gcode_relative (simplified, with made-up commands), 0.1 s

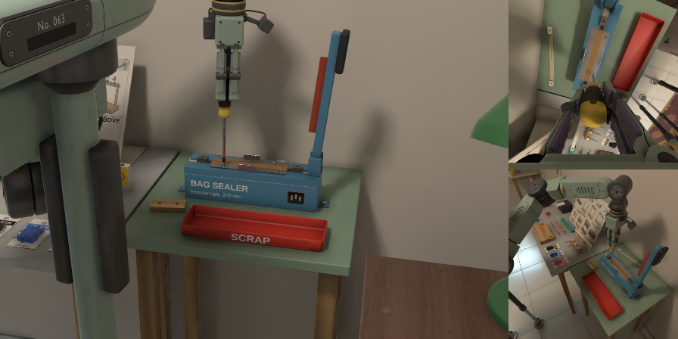R 736 -63 242, 0 2 -100, -91 -41 -1, 30. Base. Camera -449 -498 642, 87 27 -41, 31 -95 3

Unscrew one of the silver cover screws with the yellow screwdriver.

G91 G1 X0.5 Y0.6 Z0.0 A-0.2 B-0.1 C12.3 S0.1
